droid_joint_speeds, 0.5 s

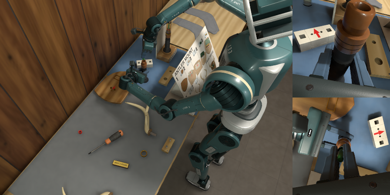R joints 108 -2 -125 69 -65 52 26, 552 57 214, 22 16 -96, 59 -81 0, 9. L joints 36 9 -16 52 -97 80 -90, 552 49 83, 4 -92 -40, -100 -5 0, 30. Torso joints 491. Base. Camera -32 837 1187, 34 -47 -82, -82 -58 -1

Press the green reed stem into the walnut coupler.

[-0.08, -0.02, -0.04, -0.03, -0.04, -0.06, 0.01, 1.00, 0.00, 0.00, 0.00, 0.00, 0.00, 0.00, 0.00, 1.00, 0.000, 0.000, 0.000, 0.000]
